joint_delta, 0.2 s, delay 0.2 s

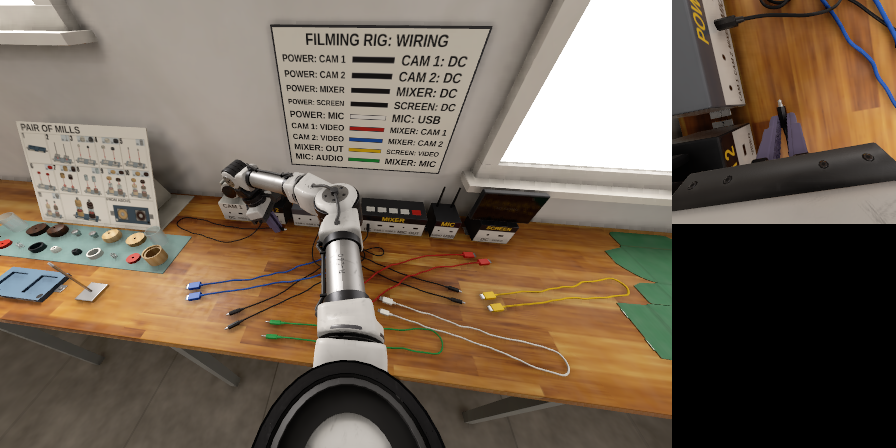R joints -2 93 -100 65 88 -100 155, 778 280 902, 1 -35 -94, -100 -2 -1, 11. Torso joints 665. Base. Camera 251 10 1460, 71 8 -70, 12 -99 0

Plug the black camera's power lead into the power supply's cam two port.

R568536509626474519357489 B500500500
